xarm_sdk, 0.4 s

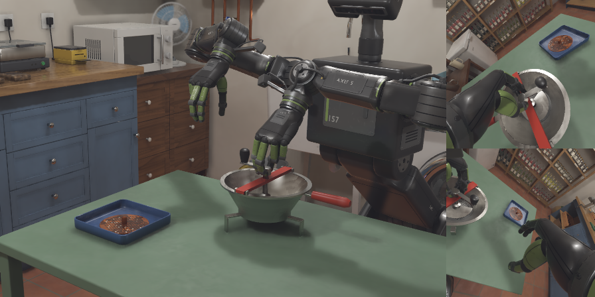R 412 -209 214, -1 0 -100, 99 11 -1, 73, tips 15 3 124, 24 91 125, 7 90 125, -10 40 66, -21 39 59. L 466 29 138, -2 -11 -99, -99 -14 3, 15, tips 15 -31 124, 24 -60 126, 6 -61 125, -10 -43 56, -22 -42 51. Base. Camera 1407 837 531, -68 -68 -27, -71 70 2
right.set_servo_cartesian([412.5, -208.7, 213.9, -179.7, 0.0, 96.1])
right.set_gripper_position(644)
right.move_thumb(14.8, 2.9, 124.4)
right.move_index(23.8, 90.9, 125.2)
right.move_middle(6.5, 90.4, 125.2)
right.move_ring(-9.6, 39.9, 65.7)
right.move_little(-21.3, 38.9, 59.5)
left.set_servo_cartesian([465.7, 29.4, 138.1, 178.1, -6.3, -81.7])
left.set_gripper_position(132)
left.move_thumb(15.1, -30.9, 124.3)
left.move_index(23.9, -60.3, 125.7)
left.move_middle(6.1, -61.4, 125.3)
left.move_ring(-10.3, -42.8, 55.8)
left.move_little(-22.0, -42.2, 50.9)
base.move(0.0, 0.0, 0.0)

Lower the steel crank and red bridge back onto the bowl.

right.set_servo_cartesian([412.5, -208.9, 213.8, -179.7, 0.0, 96.1])
right.set_gripper_position(642)
right.move_thumb(15.0, 2.5, 124.2)
right.move_index(23.6, 90.5, 125.0)
right.move_middle(6.5, 90.3, 125.1)
right.move_little(-21.2, 38.9, 58.9)
left.set_servo_cartesian([466.2, 29.2, 133.6, 178.1, -6.3, -81.7])
left.set_gripper_position(3)
left.move_thumb(17.2, -52.9, 116.3)
left.move_index(21.5, -48.5, 121.2)
left.move_middle(5.9, -51.9, 120.9)
left.move_ring(-10.7, -42.3, 56.3)
left.move_little(-21.3, -41.4, 51.6)
base.move(-0.2, 0.2, 0.0)
